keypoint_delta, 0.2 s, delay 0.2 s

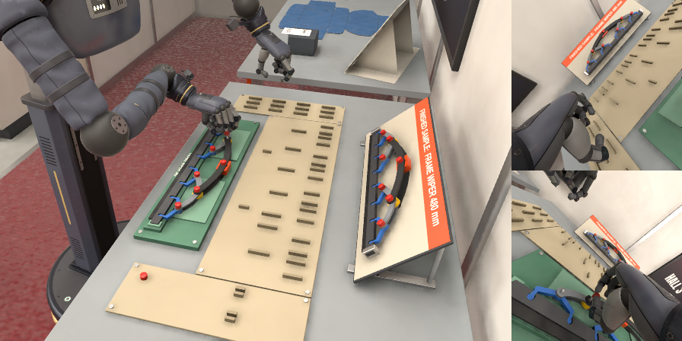R -65 615 1033, 36 91 -21, 90 -40 -20, 1, tips 16 34 106, 18 57 109, 7 44 67, -10 42 60, -22 40 54. L 63 533 1201, 0 100 0, -86 0 51, 25, tips 16 -20 106, 16 -75 108, 7 -44 74, -10 -40 65, -21 -39 59. Camera 658, 1 58 81, 100 -2 0

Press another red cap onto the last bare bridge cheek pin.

R512499490482507520475514521t501504498i501494497m500500501r500500501l501500501 L500500500496500502504500497t501500500i501501500m500500500r500499500l500500500
